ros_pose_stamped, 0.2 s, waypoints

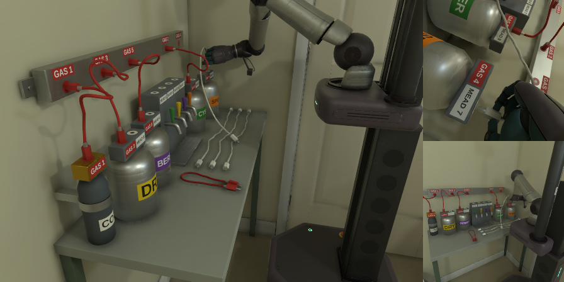R 624 -309 241, 86 -40 -30, 43 90 1, 3, tips 17 33 106, 18 59 108, 6 45 63, -10 43 56, -22 42 51. Base. Camera 250 1084 508, 22 -88 -41, -97 -24 0
pose: {position: {x: 0.6236, y: -0.3087, z: 0.2411}, orientation: {x: 0.179, y: 0.787, z: -0.125, w: 0.577}}
gripper: {position: 0.0035}
thumb: {thumb_x: 0.0166, thumb_y: 0.0332, thumb_z: 0.1063}
index: {index_x: 0.0182, index_y: 0.0589, index_z: 0.1077}
middle: {middle_x: 0.0060, middle_y: 0.0446, middle_z: 0.0630}
ring: {ring_x: -0.0102, ring_y: 0.0434, ring_z: 0.0556}
little: {little_x: -0.0220, little_y: 0.0421, little_z: 0.0509}
base: {forward: 0.0000, left: 0.0000, turn_left: 0.000}

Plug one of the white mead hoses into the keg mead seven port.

pose: {position: {x: 0.6200, y: -0.3084, z: 0.2398}, orientation: {x: 0.179, y: 0.787, z: -0.125, w: 0.577}}
gripper: {position: 0.0000}
thumb: {thumb_x: 0.0183, thumb_y: 0.0430, thumb_z: 0.1011}
index: {index_x: 0.0202, index_y: 0.0485, index_z: 0.1023}
middle: {middle_x: 0.0060, middle_y: 0.0446, middle_z: 0.0629}
ring: {ring_x: -0.0104, ring_y: 0.0433, ring_z: 0.0557}
little: {little_x: -0.0213, little_y: 0.0413, little_z: 0.0516}
base: {forward: -0.0001, left: 0.0006, turn_left: 0.000}
